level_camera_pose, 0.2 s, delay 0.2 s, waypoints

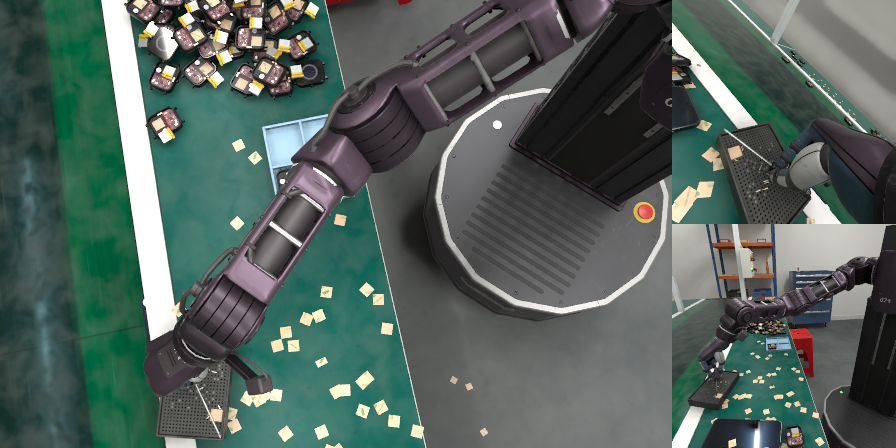R -185 846 -14, 4 100 -8, -89 0 -45, 0, tips 13 30 105, 13 47 106, 5 37 56, -8 35 49, -18 34 45. Camera 895, 0 98 21, 100 0 0
R454712246504600492411500455000t500500500i500500500m500500500r500500500l500500500

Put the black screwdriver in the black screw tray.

R452714247504600492410500455000t501507498i501494498r499500500
